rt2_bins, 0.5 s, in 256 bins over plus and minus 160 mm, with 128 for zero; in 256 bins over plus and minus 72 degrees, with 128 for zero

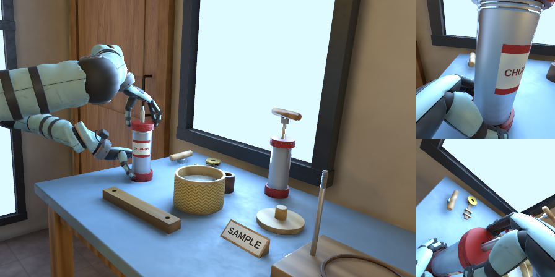R 624 -116 172, -1 -2 -100, 93 -37 0, 61, tips 13 6 105, 17 80 107, 3 79 105. L 625 -115 19, 26 -72 -64, -94 -34 0, 61, tips 13 -4 104, 18 -77 106, 3 -78 106. Base. Camera 58 -967 387, 68 69 -24, 72 -69 7

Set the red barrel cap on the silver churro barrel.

0 130 130 128 128 128 49 107 128 128 128 128 128 128 128 128 128 128 129 128 128 128 128 109 128 128 128 128 128 128 128 128 128 128 128 128
